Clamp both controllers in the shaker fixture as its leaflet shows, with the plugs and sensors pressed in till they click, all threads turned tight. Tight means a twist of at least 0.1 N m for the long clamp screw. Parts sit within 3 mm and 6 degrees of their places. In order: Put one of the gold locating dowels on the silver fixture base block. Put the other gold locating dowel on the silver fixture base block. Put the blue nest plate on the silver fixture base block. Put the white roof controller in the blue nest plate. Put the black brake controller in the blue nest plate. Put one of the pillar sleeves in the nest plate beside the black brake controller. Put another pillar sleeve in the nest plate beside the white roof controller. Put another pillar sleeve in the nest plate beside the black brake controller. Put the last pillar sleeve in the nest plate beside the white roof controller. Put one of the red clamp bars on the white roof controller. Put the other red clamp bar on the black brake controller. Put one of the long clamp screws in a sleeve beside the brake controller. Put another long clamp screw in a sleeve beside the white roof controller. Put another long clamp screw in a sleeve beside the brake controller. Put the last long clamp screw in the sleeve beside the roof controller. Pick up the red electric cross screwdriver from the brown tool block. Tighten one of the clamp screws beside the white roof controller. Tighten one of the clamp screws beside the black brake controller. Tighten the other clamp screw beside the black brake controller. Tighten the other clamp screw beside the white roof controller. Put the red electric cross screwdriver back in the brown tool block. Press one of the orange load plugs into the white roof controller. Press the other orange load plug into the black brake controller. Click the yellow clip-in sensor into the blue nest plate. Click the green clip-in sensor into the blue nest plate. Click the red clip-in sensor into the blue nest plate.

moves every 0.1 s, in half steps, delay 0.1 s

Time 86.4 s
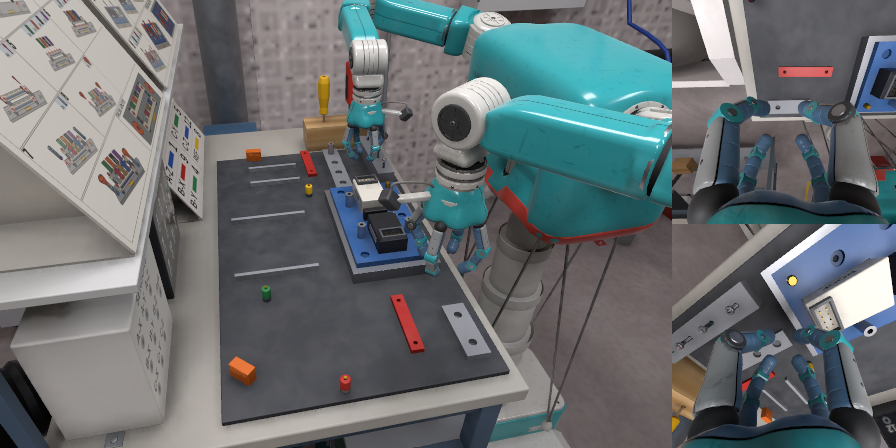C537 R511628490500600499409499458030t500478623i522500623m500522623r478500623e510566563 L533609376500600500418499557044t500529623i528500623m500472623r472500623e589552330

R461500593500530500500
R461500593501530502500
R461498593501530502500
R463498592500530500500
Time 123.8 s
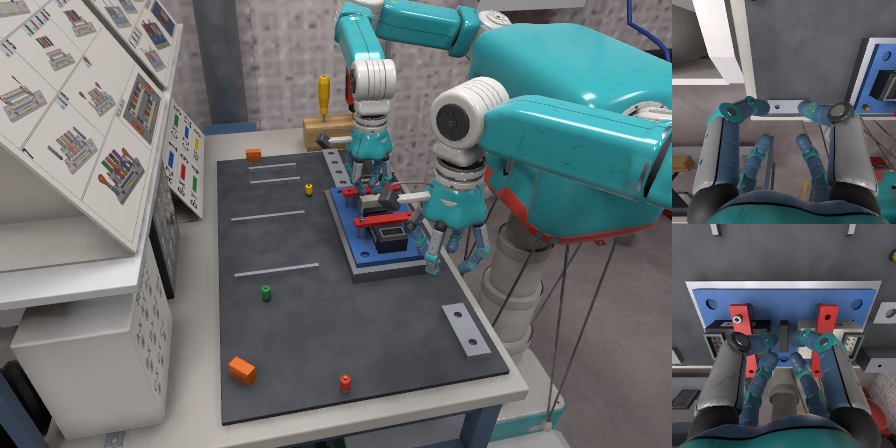C537 R511625453499600499556501583021t500483623i517500623m500517623r483500623e508561522 L533609376500600500417500555045t500529623i529500623m500471623r471500623e589552330

R518502596
R518502596
R519502597
R518502596
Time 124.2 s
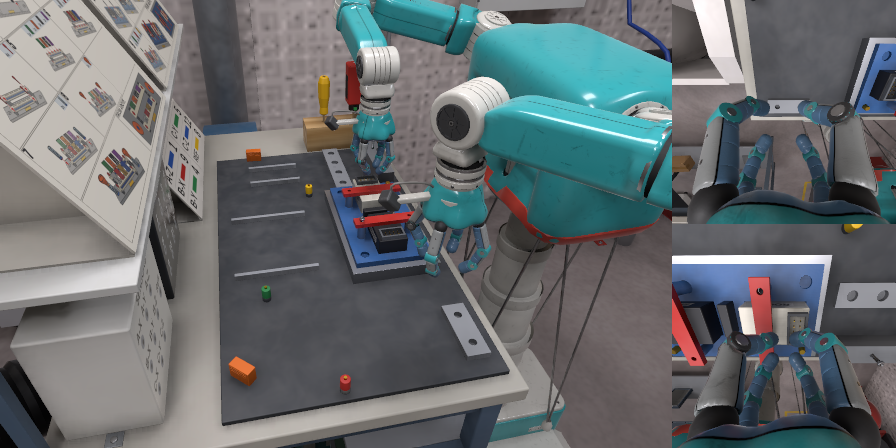C537 R515626474499600499556501583021t500483623i517500623m500517623r483500623e507560543 L533609376500600500417500555045t500529623i529500623m500471623r471500623e589552330

R518502596e524492591
R518502596e532490595
R518500596
R518502593
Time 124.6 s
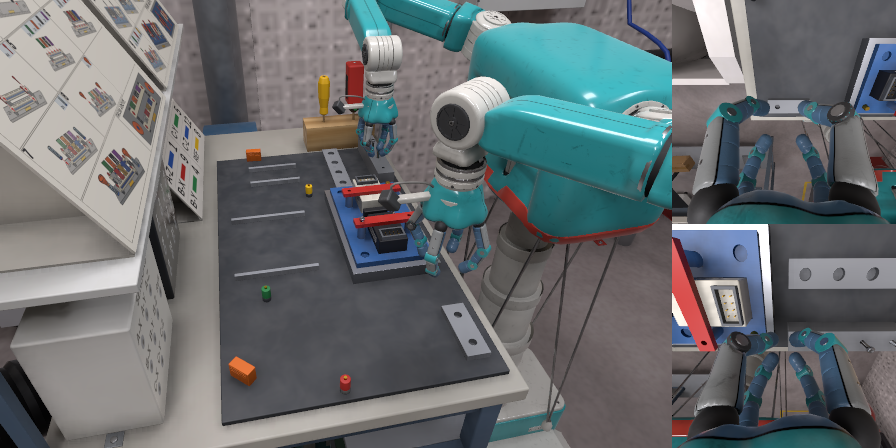C537 R518627496499600499556501583021t500483623i517500623m500517623r483500623e513559564 L533609376500600500417500555045t500529623i529500623m500471623r471500623e589552330

R517502584
R514500567
R511498549
R506498525
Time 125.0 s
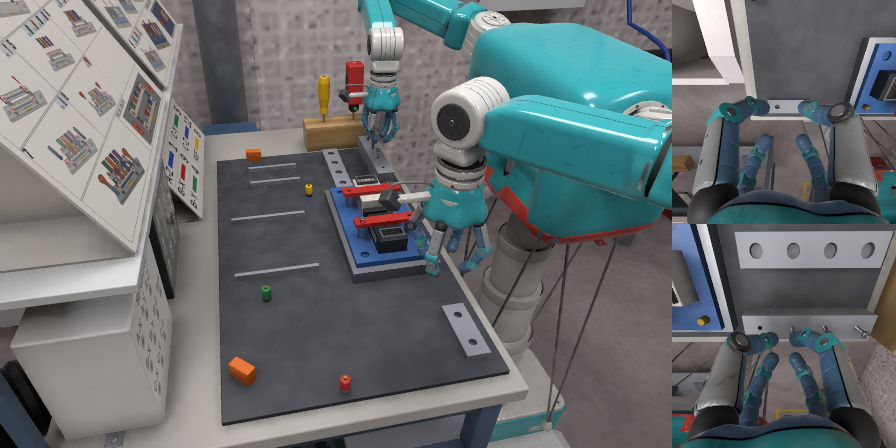C537 R522628513499600499556501583021t500483623i517500623m500517623r483500623e523559583 L533609376500600500417500555045t500529623i529500623m500471623r471500623e589552330

hold
R500498500
hold
R500500500
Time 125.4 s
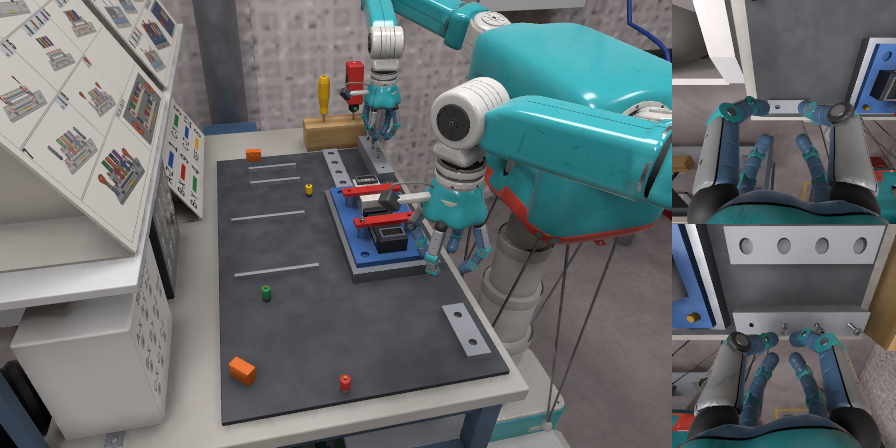C537 R522628515499600500556501583021t500483623i517500623m500517623r483500623e526559586 L533609376500600500417500555045t500529623i529500623m500471623r471500623e589552330

R500516500
R500532500
R500538500
R501536502
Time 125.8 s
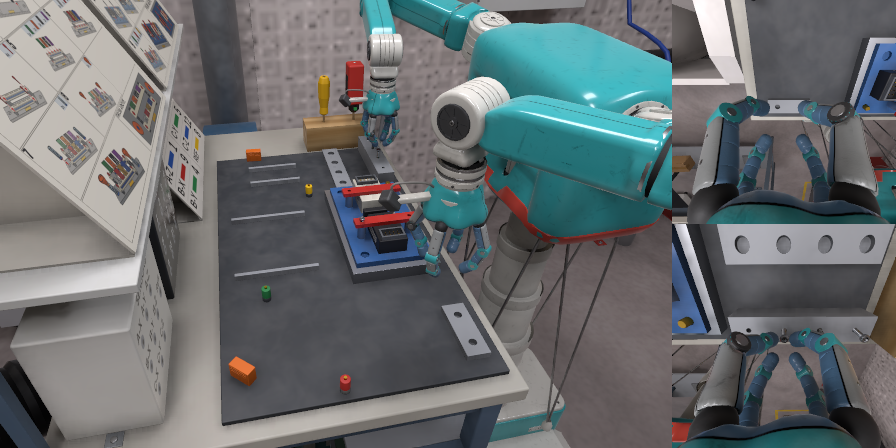C537 R522633515500600500556500583021t500483623i517500623m500517623r483500623e524561585 L533609376500600500417500555045t500529623i529500623m500471623r471500623e589552330

R503532500e492514496
R503528500
R502516499
hold
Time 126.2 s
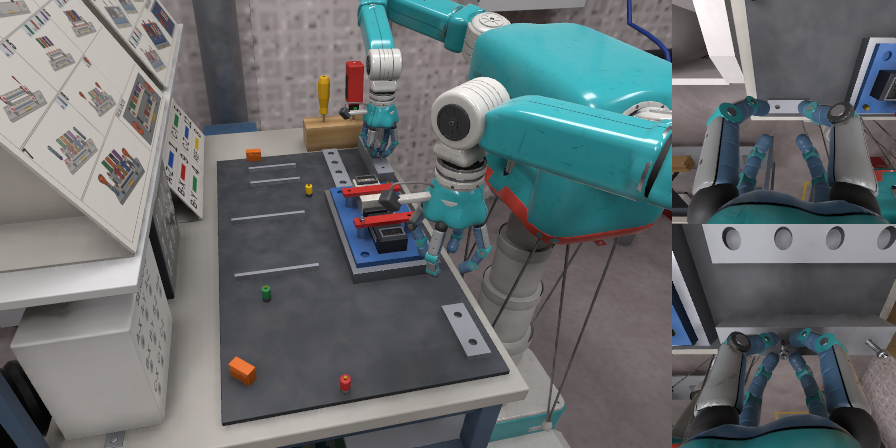C537 R522640515499600500556500583021t500483623i517500623m500517623r483500623e523565584 L533609376500600500417500555045t500529623i529500623m500471623r471500623e589552330

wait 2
Rt500505500i495500500m500495500r505500500
hold
Ri495500500m500494500r505500500
Rt500505500i495500500m500494500r506500500
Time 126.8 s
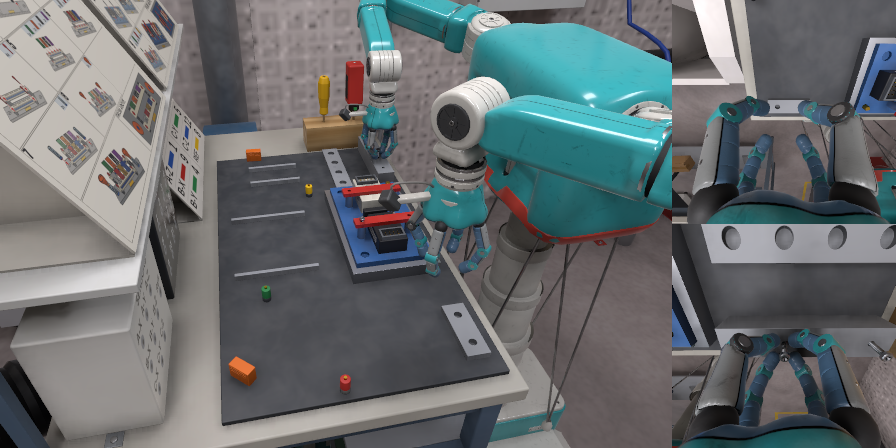C537 R522641515499600500556501583015t500486623i514500623m500514624r485500623e522565584 L533609376500600500417500555045t500529623i529500623m500471623r471500623e589552330

Ri495500500m500494500r506500500
R501498502t500505500i495500500m500494500r506500500
Rt500505500i494500499m500494499r506500499
Rt500505500i494500499m500494499r506500499
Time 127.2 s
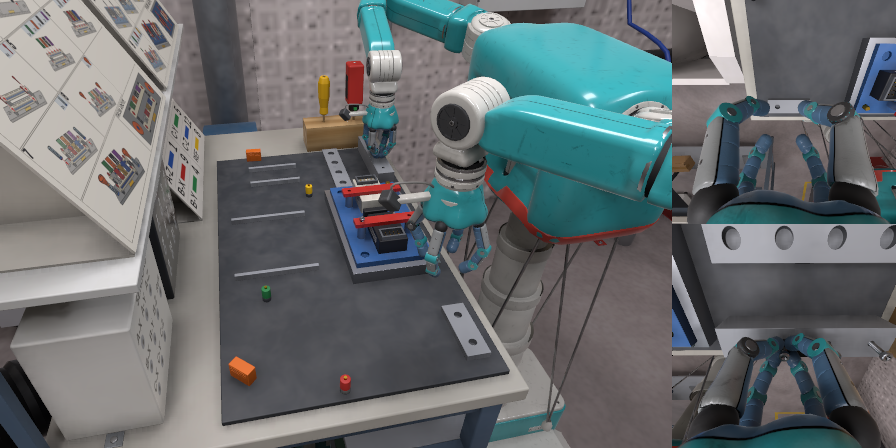C537 R522641515499600500556501583005t500490623i510500623m500509624r491500624e522565584 L533609376500600500417500555045t500529623i529500623m500471623r471500623e589552330

R500486500t500501499i498500498m500496498r503500498
R500464500t500505496i492500495m500490494r509500495
R502440499t500509494i486500491m500484490r515500491
R500422497t500512492i483500489m500482488r517500489
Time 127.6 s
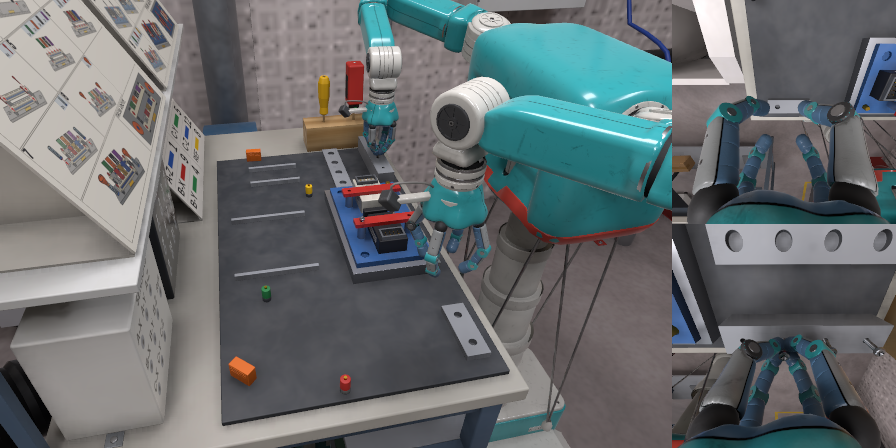C537 R521637515499600500556501583001t500492623i508500623m500507624r493500624e523563585 L533609376500600500417500555045t500529623i529500623m500471623r471500623e589552330

R493422478t500511493m500483489
R482440449i484500490m500484490e474470454
R473464426r515500490e455482429
R470484415e450494418
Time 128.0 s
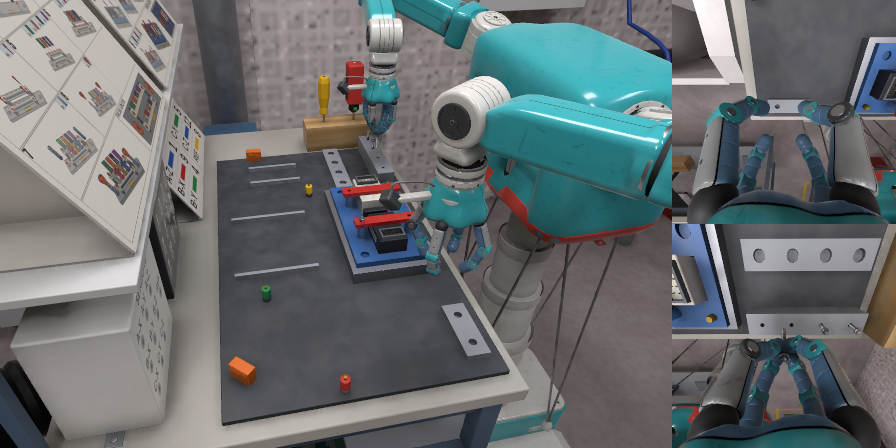C537 R520623511499600500556501583000t500493623i507500623m500505623r494500623e523556581 L533608376500600500417500555045t500529623i529500623m500471623r471500623e589552330

R471494412e454502413
R471496412e461504412
R472496411e468506415
R471496410e474506413
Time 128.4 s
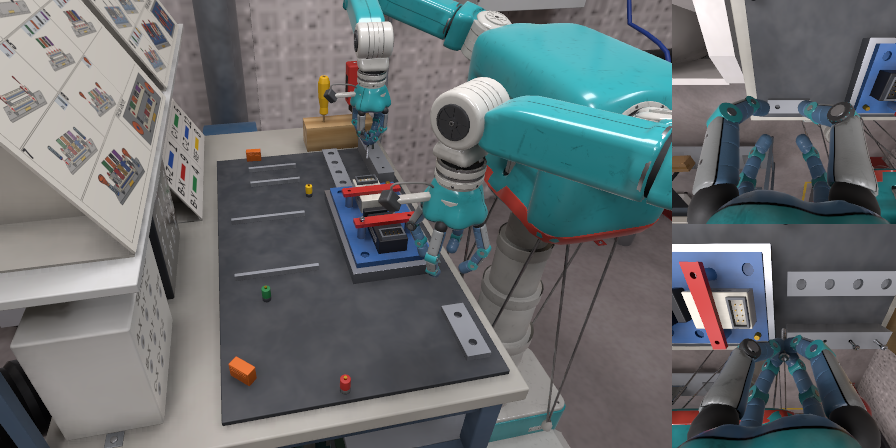C537 R513620490500600500556500583000t500493623i507500623m500505623r494500623e512555562 L533609376500600500417500555045t500529623i529500623m500471623r471500623e589552330

R472496414e480506415
R473496418e487506421
R476496430
R484498447
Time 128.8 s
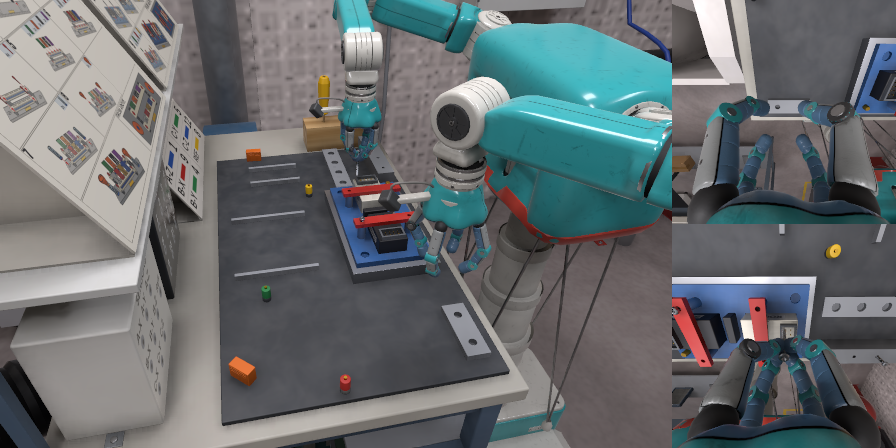C537 R507620473500600500556500583000t500493623i507500623m500505623r494500623e508557542 L533609376500600500417500555045t500529623i529500623m500471623r471500623e589552330

R491498467
hold
R502496499
hold
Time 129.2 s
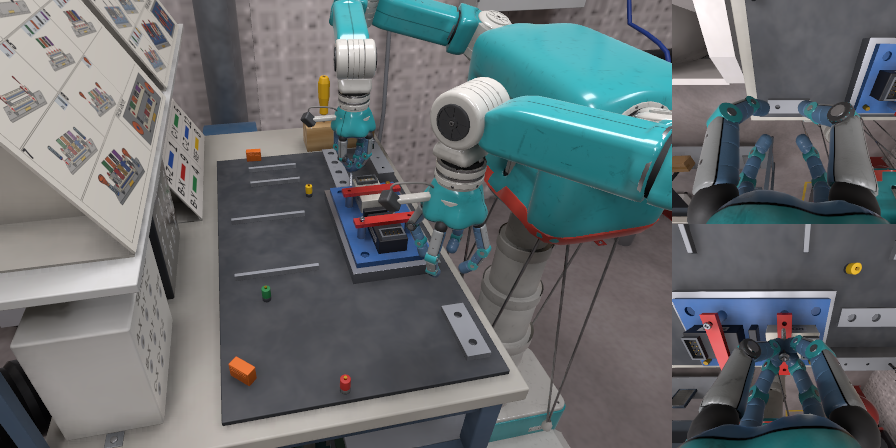C537 R504620462500600500556500583000t500493623i507500623m500505623r494500623e507558535 L533609376500600500417500555045t500529623i529500623m500471623r471500623e589552330

Ri484499491m501484490r515499491
R500498500t500511493i484499490m501484490r515499491
R496500501502500496500i484499490m501484490r515499491
R496504501504500495500i484499490m501484490r515499490
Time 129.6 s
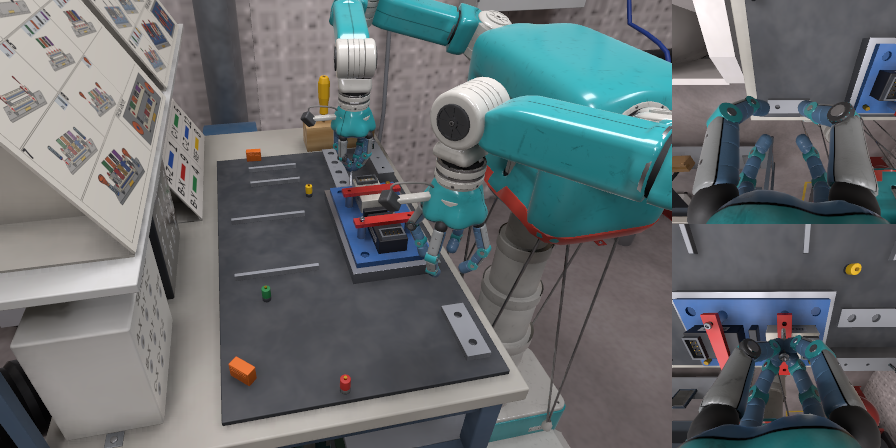C537 R503620462500600500556500583000t500493622i507500623m500505623r494500623e507558535 L533609376500600500417500555045t500529623i529500623m500471623r471500623e589552330

R497508500i484499490m501484490r515499490
R500508500i484498490m501484490r515498490
R501508502i484498490m501484490r515498491
R503508500i484498490m501484490r515498491
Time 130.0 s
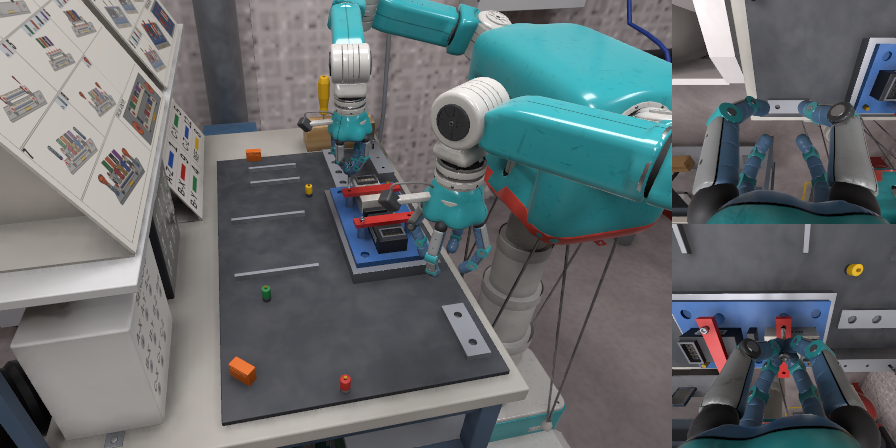C537 R503622462502600501556498583000t500493622i507500623m500505623r494500623e507559534 L533609376500600500417500555045t500529623i529500623m500471623r471500623e589552330

R503508500i484498490m501484490r515498491
R503506500i484498490m501484490r515498490
R503504500i484498490m501484490r515498490
R503504500i484498490m501484490r515498490
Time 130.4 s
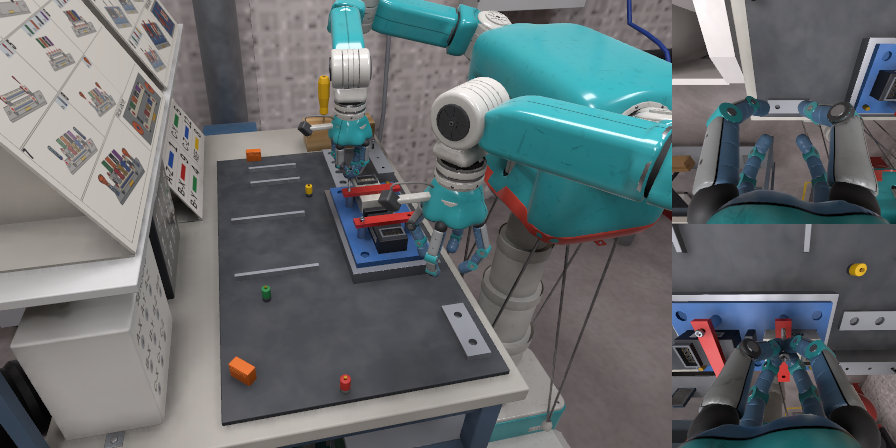C537 R503624463502600501556498583000t500493622i507500623m500505623r494500623e507560534 L533609376500600500417500555045t500529623i529500623m500471623r471500623e589552330

R501506502i484498490m501484490r515498491
R501506502i484498490m501484490r515498491
R503506500i484498490m501484490r515498491
R503506500i484498490m501484490r515498490
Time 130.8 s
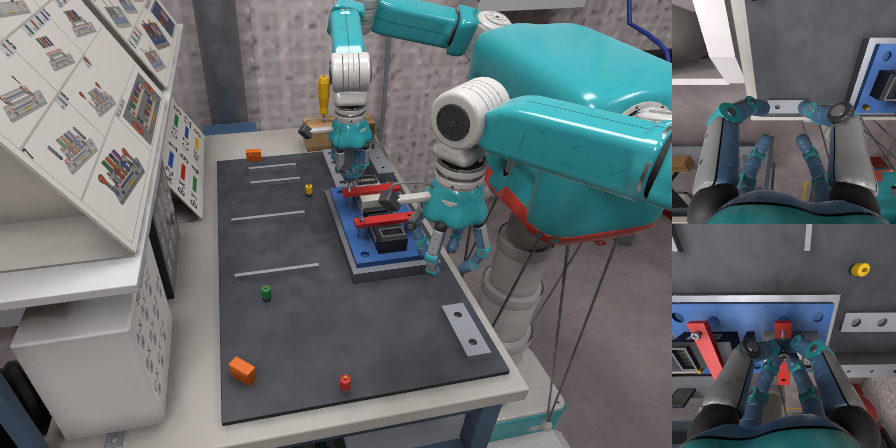C537 R503626463502600501556498583000t500493622i507500623m500505623r494500623e506561534 L533609376500600500417500555045t500529623i529500623m500471623r471500623e589552330

R502508499i484498490m501484490r515498490
R500508500i484498490m501484490r515498490
R500508500i484498490m501484490r515498491
R503506500i484498490m501484490r515498491
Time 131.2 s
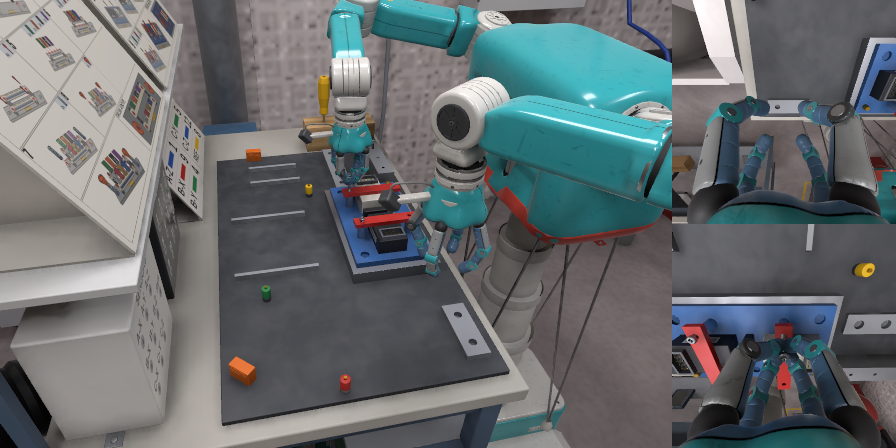C537 R503628463502600501556498583000t500493622i507500623m500505623r494500623e506562533 L533609376500600500417500555045t500529623i529500623m500471623r471500623e589552330

R503506500i484498490m502484490r515498491
R502506499i484498490m502484490r515498491
R502508499i484498490m502485490r515498491
R500508500i484498490m502485490r515498491
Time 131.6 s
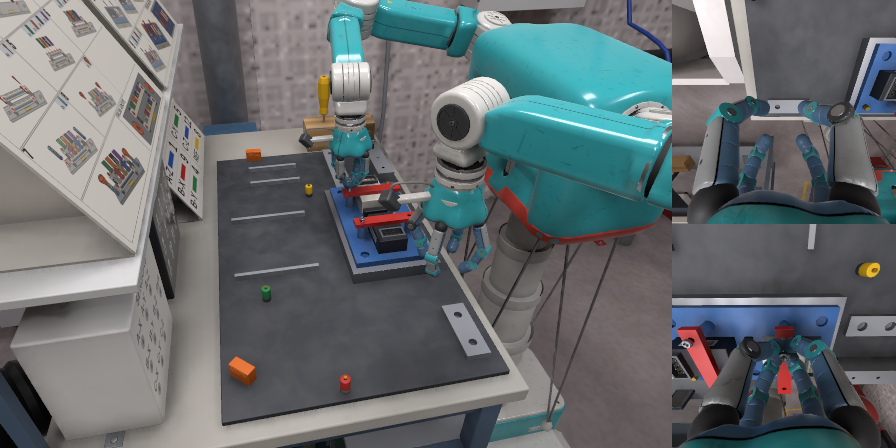C537 R503630462502600501556498583000t500493622i507500623m500505623r494500623e506564533 L533609376500600500417500555045t500529623i529500623m500471623r471500623e589552330

R500506500i484498490m502485490r515497491
R503504500i484497490m502485490r515497491
Ri484497490m502485491r515497491
Ri484497490m502485491r515497491
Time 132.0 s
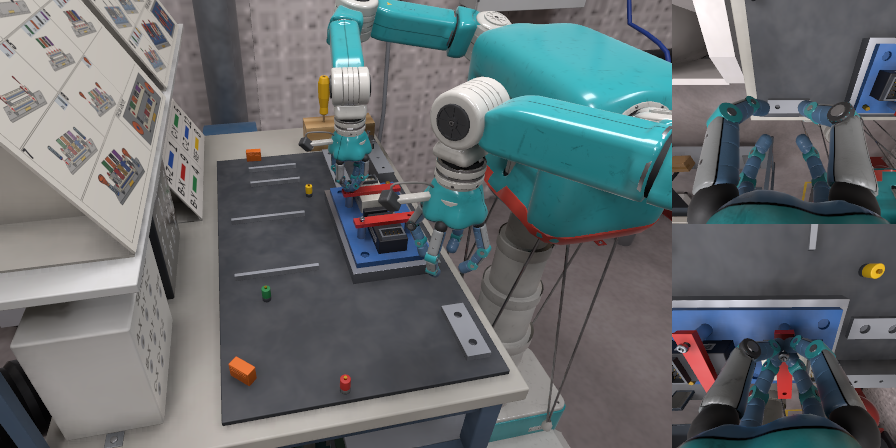C537 R503632462502600501556498583000t500493622i507500623m500505623r494500623e506565533 L533609376500600500417500555045t500529623i529500623m500471623r471500623e589552330

Ri484497490m502485491r515497491
Rt500512493i484497490m502485491r515497491
Rt500506497i491499496m501492496r508499496
R500496500t500499500i499500500m500499500r501500500
R500494500t500498500i501500500m500501500r499500500
Rt500497499i503500499m500503499r497500499
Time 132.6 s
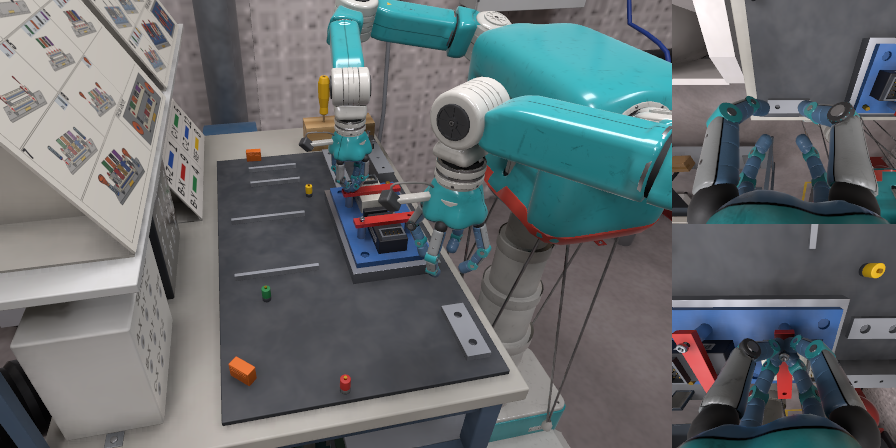C537 R503632462502600501556498583001t500492623i508500623m500506624r493500624e506565533 L533609376500600500417500555045t500529623i529500623m500471623r471500623e589552330

R503494500t500497499i504500499m500504499r496500499
R503494500t500493500i508500499m500510499r490500499
R501482502i507500500m500509500r491500500
R502462503
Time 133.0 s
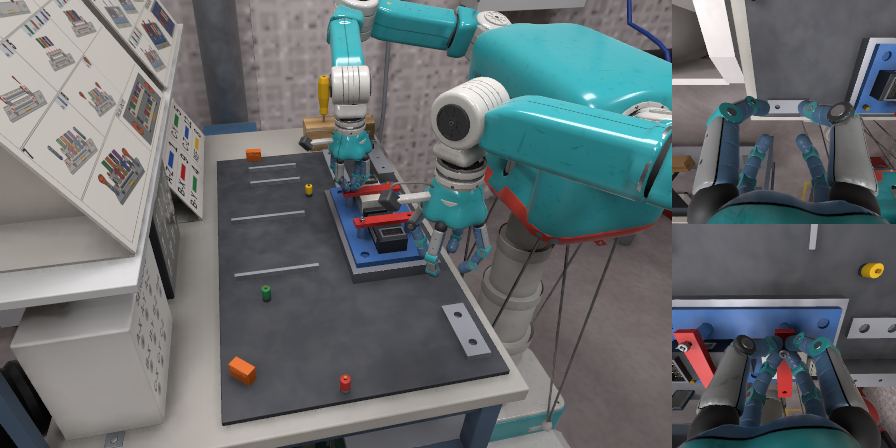C537 R503631462502600501556498583009t500488622i512500622m500510623r489500623e506564533 L533609376500600500417500555045t500529623i529500623m500471623r471500623e589552330

R508460524500490500500i503500501r497500501
R517476557500472500500
R523492582498462501500
R524500591497458500500
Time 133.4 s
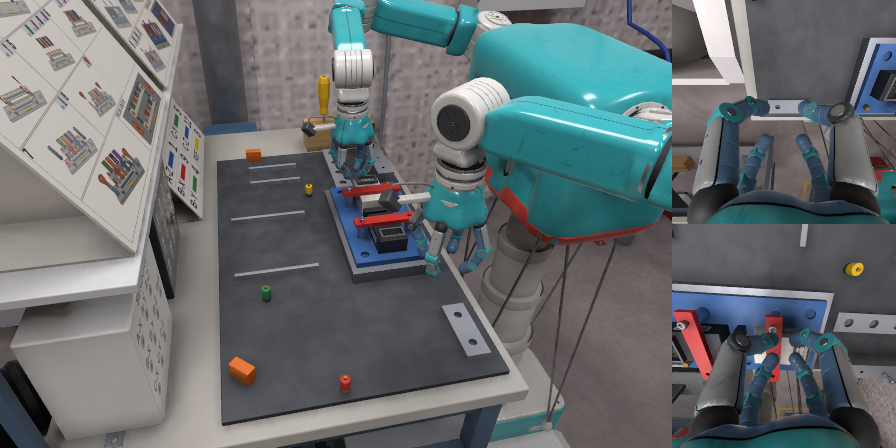C537 R504625468501600502547498588020t500483623i517500623m500517623r483500623e507561540 L533609376500600500417500555045t500529623i529500623m500471623r471500623e589552330

R524502591499456498500
R524504591500458500500
R526502593500458500500e532494588
R526502593500456500500
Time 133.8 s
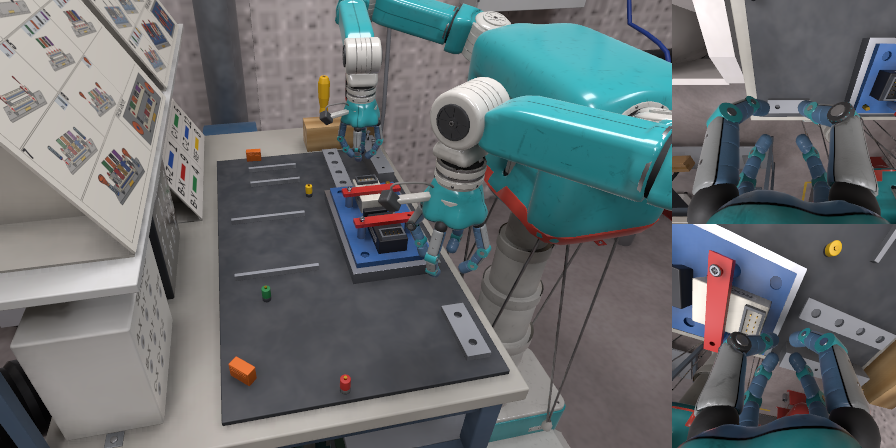C537 R509626489501600500517499599021t500483623i517500623m500517623r483500623e510561560 L533609376500600500417500555045t500529623i529500623m500471623r471500623e589552330

R527502592500458500500
R527504592500458500500
R523504590498458501500
R523502585498460501500
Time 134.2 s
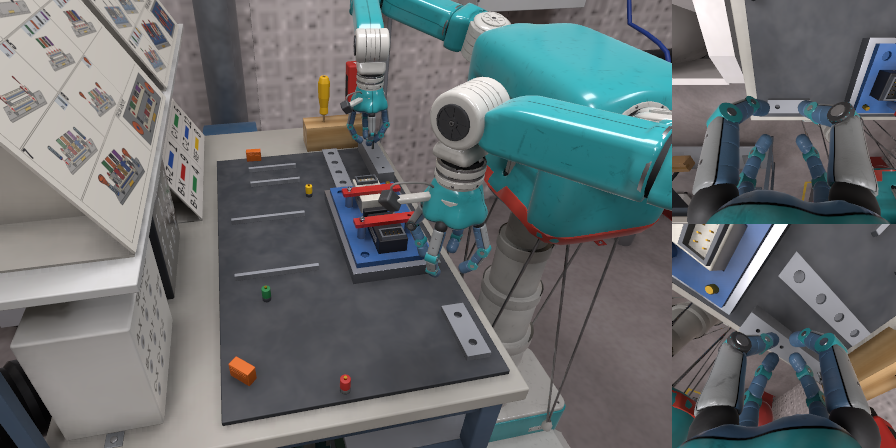C537 R515627509500600500484500599021t500483623i517500623m500517623r483500623e521561580 L533609376500600500417500555045t500529623i529500623m500471623r471500623e589552330

R521500573500466500500
R517500554502474499500
R509500533500484500500
R503500515500492500500
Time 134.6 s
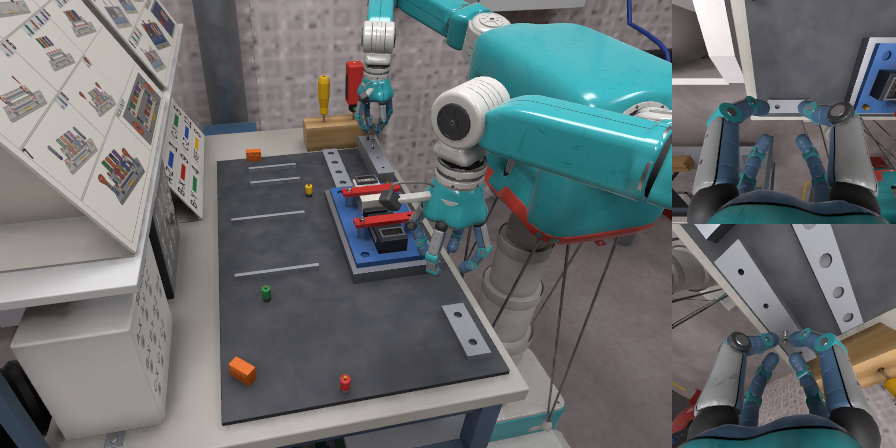C537 R519628525499600499459500591021t500483623i517500623m500517623r483500623e535560595 L533609376500600500417500555045t500529623i529500623m500471623r471500623e589552330

hold
hold
R502496499
R502506499
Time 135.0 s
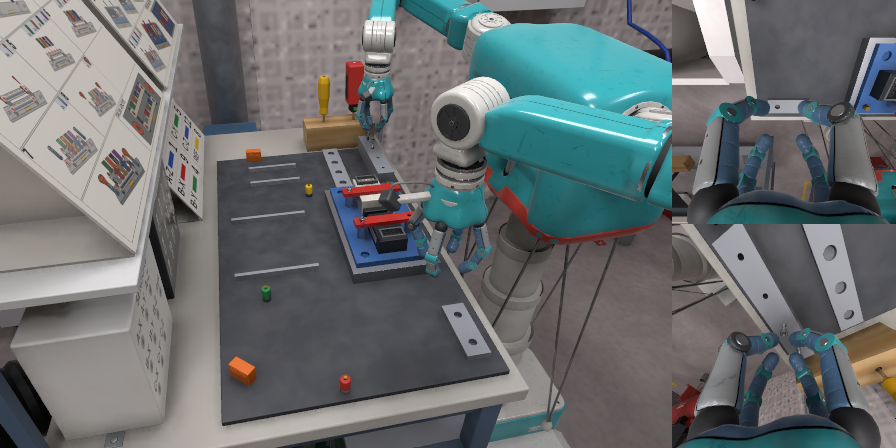C537 R519628527499600499455500589021t500483623i517500623m500517623r483500623e537560597 L533609376500600500417500555045t500529623i529500623m500471623r471500623e589552330

R500526500
R501536502e490514497
R501538502e490514497
R502534499e489514495
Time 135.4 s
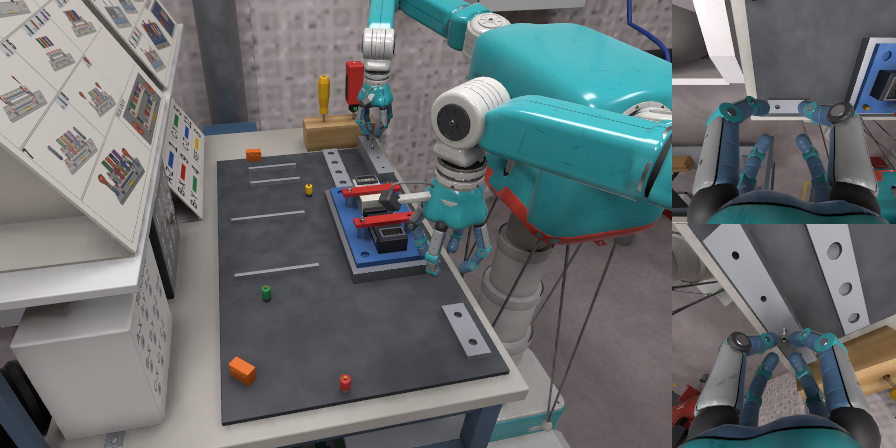C537 R519632527500600500456500590021t500483623i517500623m500517623r483500623e535562596 L533609376500600500417500555045t500529623i529500623m500471623r471500623e589552330

R502530499e490514497
R501522502
hold
hold
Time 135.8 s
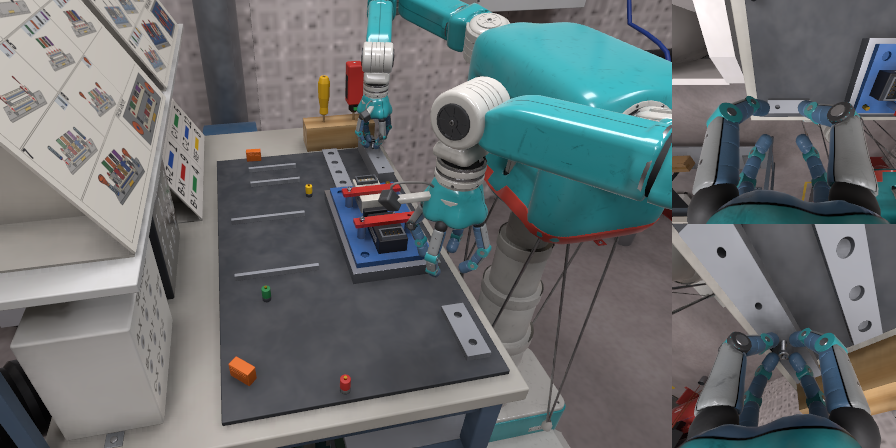C537 R519640527500600499456500590021t500483623i517500623m500517623r483500623e533565595 L533609376500600500417500555045t500529623i529500623m500471623r471500623e589552330

R502496499
hold
Rt500504500i495500500m500495500r505500500
hold
Rt500504501i495500500r506500500
